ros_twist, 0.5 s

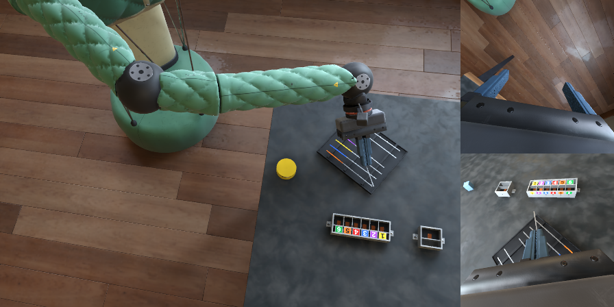R 927 343 848, 74 -19 -64, -28 -96 -3, 1. L 455 572 974, 0 0 -100, 0 100 0, 110. Camera 1156 -72 1859, -38 11 -92, 46 88 -9

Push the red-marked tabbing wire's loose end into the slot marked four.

right_twist: {linear: {x: 0.038, y: -0.046, z: -0.004}, angular: {x: 0.02, y: -0.01, z: -0.62}}
right_gripper: {position: 0.005}
left_twist: {linear: {x: 0.000, y: 0.000, z: 0.000}, angular: {x: 0.00, y: 0.00, z: 0.00}}
left_gripper: {position: 0.110}
